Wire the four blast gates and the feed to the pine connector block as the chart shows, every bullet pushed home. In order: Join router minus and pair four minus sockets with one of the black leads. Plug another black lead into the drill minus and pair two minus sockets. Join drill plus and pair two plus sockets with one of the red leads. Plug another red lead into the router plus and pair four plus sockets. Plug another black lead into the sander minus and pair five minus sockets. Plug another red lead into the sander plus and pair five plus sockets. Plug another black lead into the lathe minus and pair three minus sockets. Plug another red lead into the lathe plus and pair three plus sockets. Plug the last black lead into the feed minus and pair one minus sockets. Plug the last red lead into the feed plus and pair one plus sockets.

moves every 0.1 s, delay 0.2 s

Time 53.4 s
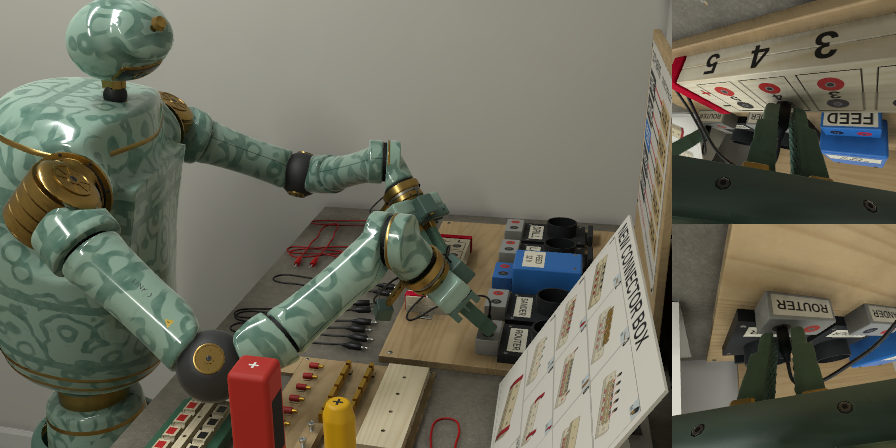C520 R554643527566572522469500595016e459632486 L546642584545572447576500565017e480624668

R493488497 L494488506
R486476495499499499512 L490475511500501499512
R485470495493495497500 L489468511504506494500
R488471496487491496500 L493467508509512489500
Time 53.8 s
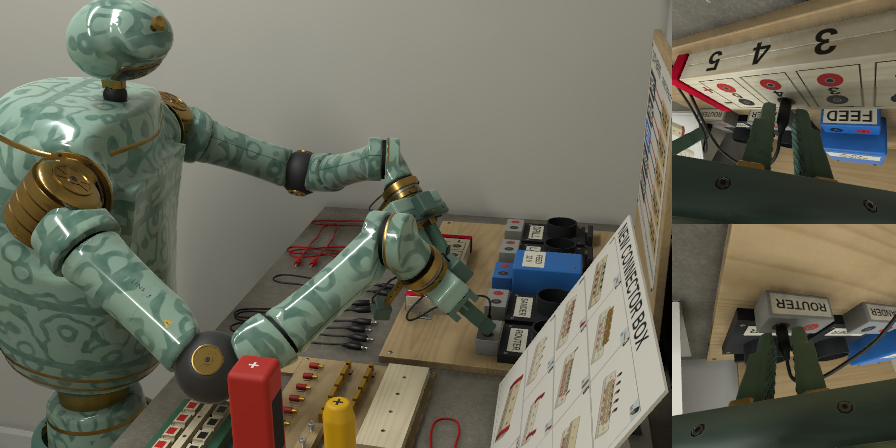C520 R552640526566572522469500595018e458631483 L544638585545572447576500565017e480622671

R491474499481487494500 L497470505514516485500
R493478502477484493500 L499474503517519482500
R494482505475483493500 L501478502518520481500
R494485506475483493500 L502481501518520481500
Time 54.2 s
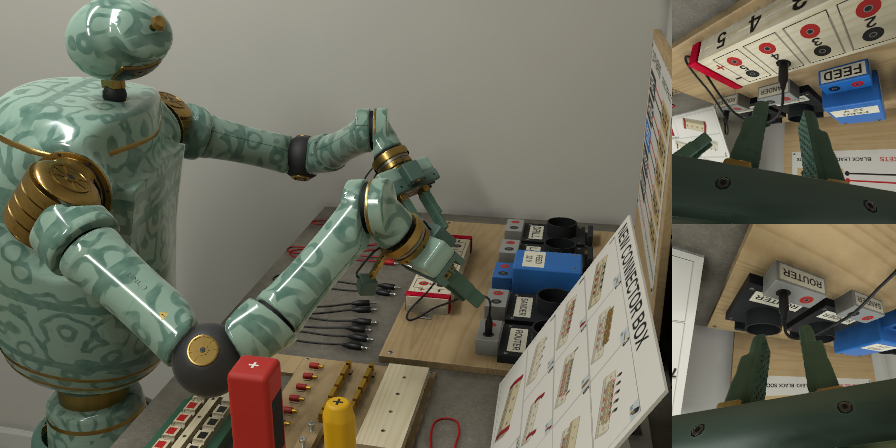C520 R548628526568572516456523587028e461625480 L542625588549571449584477548029e482614673

R495487507475483493500 L503485501518520481500e503494497
R495489508475483494500e507491504 L503487500519520482500e503496497
R494491509474483496500e508492506 L504489500519519482500
R494493509473483496500 L504491500520519482500
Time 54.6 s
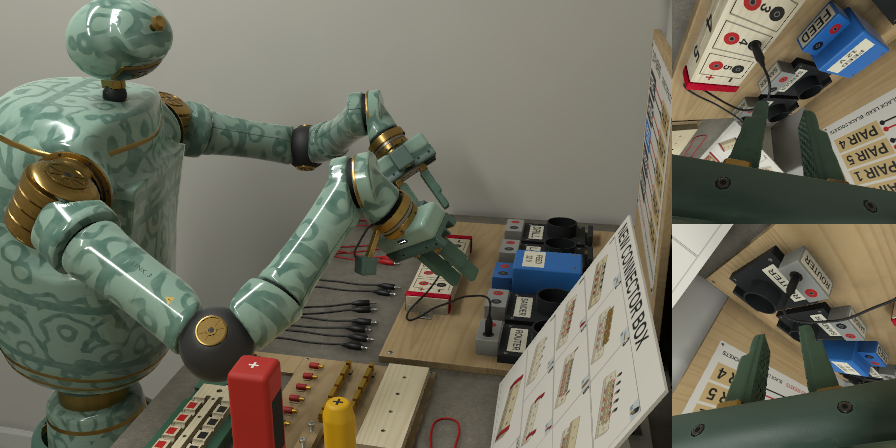C520 R546622528571570507440555558028e463620480 L543618589554569452582444512029e483611673

R494494509474484497500 L504493500520519483500
R494495510474484497500 L504494500520519483500
R494496511474484498500 L505496500521519483500
R495497511474484499500 L505497499521518483500
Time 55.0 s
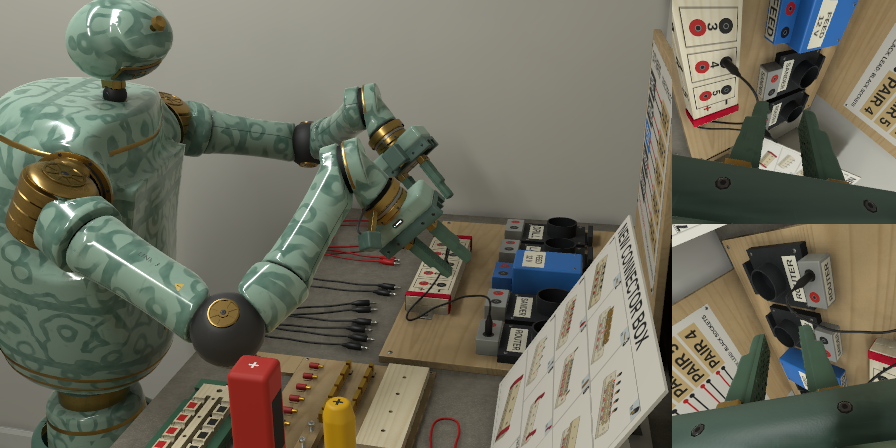C520 R543619532573568497433572516028e467616483 L545614589559567455562426472029e484609672

R495497511473484500500 L505497499522518484500
R494498511473485500500 L505498499522518484500
R494499511473485500500 L505498500522518484500
R494500511473485501500 L505500500523518484500
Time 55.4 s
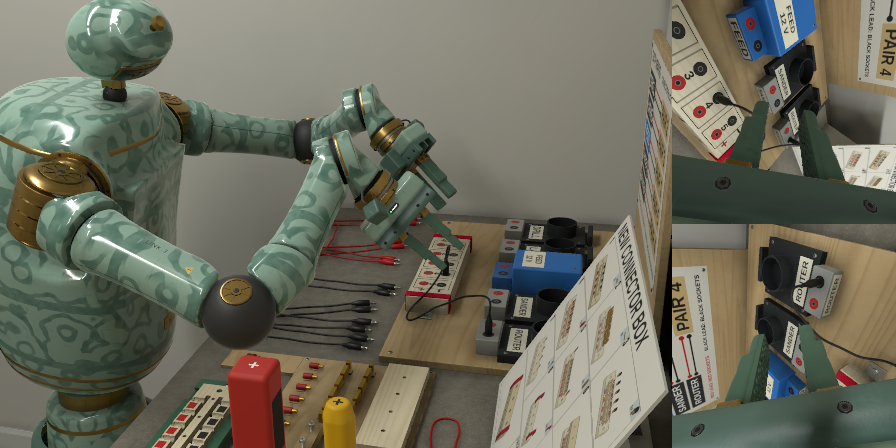C520 R542618537574566488434569471028e471611486 L548613588565565459530429436029e485607671

R494499511473486502500 L505500500523517485500
R494500511473486503500 L505500499524517486500
R495500511473486504500 L505500500524517486500
R495500511472486505500 L505501500524517486500
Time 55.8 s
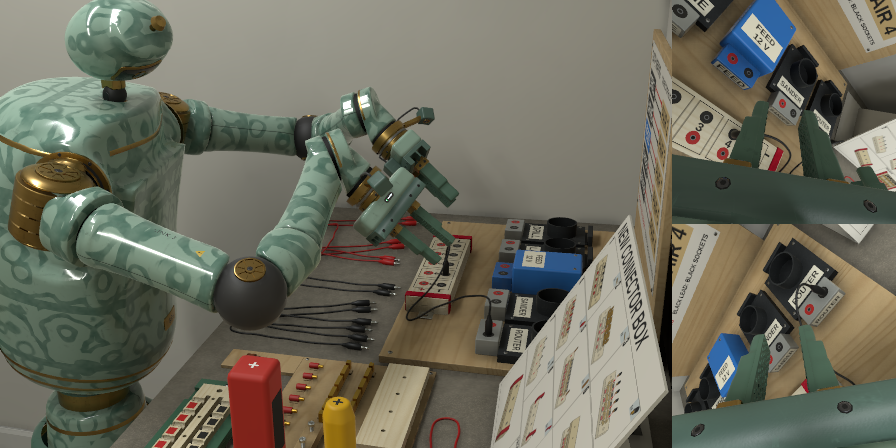C520 R539618542576562479443547433028e474607491 L550613588569561463495452412029e486605671

R494500511472487505500 L504500500524516486500
R494500509474488505500 L504500500523515487500
R496500505485492503500 L502500500515509492500
R498500502495497501500
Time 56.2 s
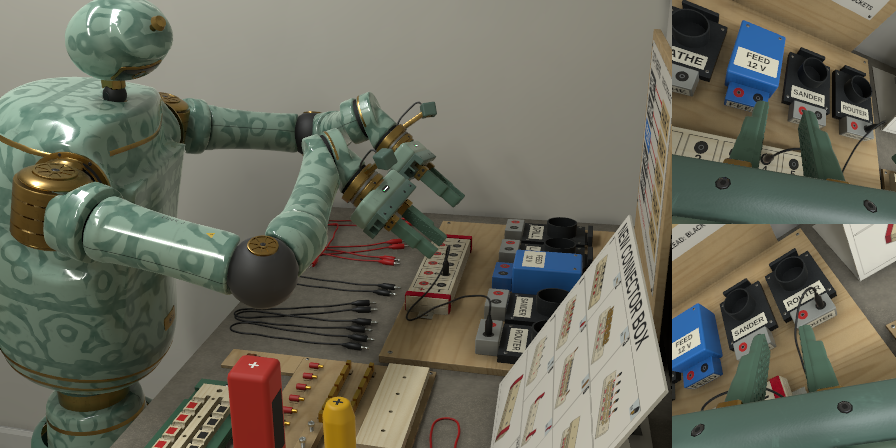C520 R537618547575557468458505409028e477603497 L553614588575558467463494407029e487603670

L499499499
R500499500
hold
Re501491498
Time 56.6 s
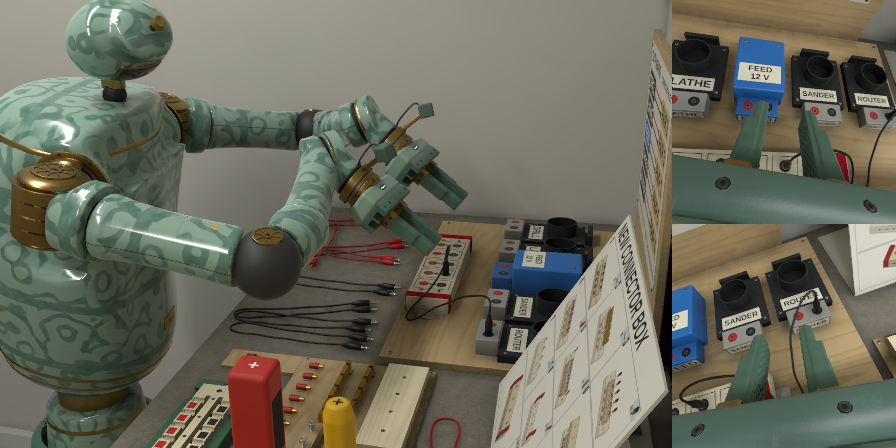C520 R537618548576557468461500408028e477602497 L553614588575557468461500408029e487603670

Re502481496
Re502480497
hold
hold
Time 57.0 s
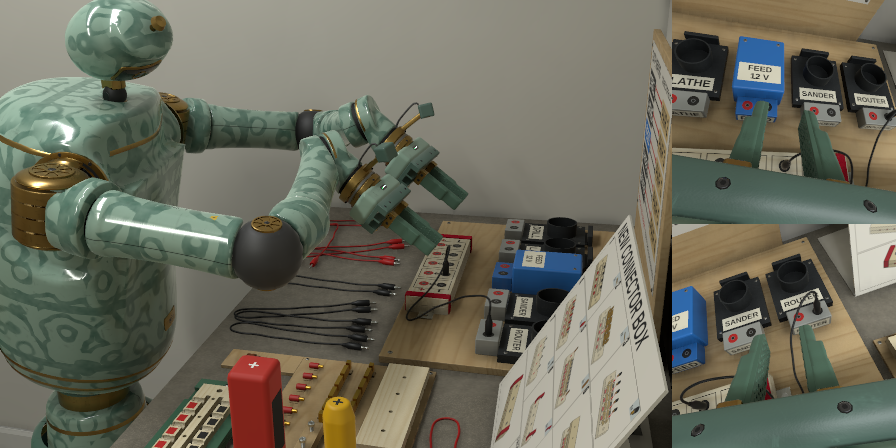C520 R537618548576557467460500408028e478597496 L553614588575557468461500408029e487603670

hold
hold
L499500500500501500500e500491503
Le500480506
Le500475506
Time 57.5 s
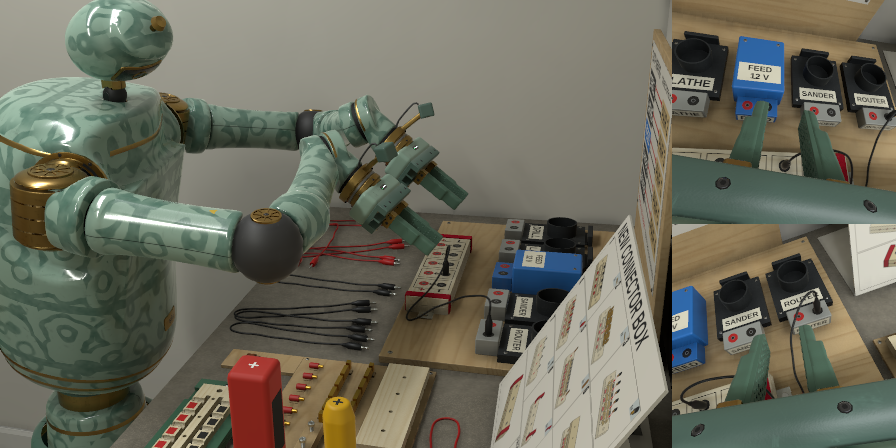C520 R537618548576557468461500408028e478596496 L553614588575558467460500408029e487601671

Le500474505
hold
Le500491501
hold
